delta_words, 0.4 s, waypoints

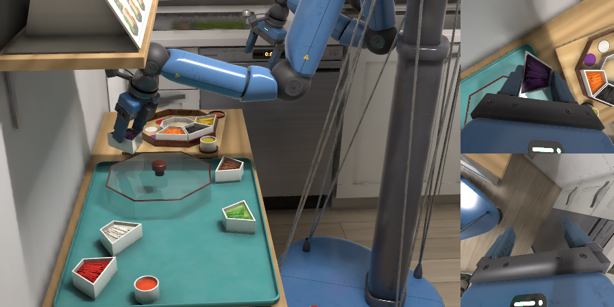R 97 563 1842, -32 93 16, -66 -34 66, 94. L -250 590 1310, -35 90 25, 59 1 81, 56. Base. Camera 1479, 0 44 90, 100 0 0

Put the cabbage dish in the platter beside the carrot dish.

R right 0 L right 34 down 4 away 159 cw 12 close 10 B500500500
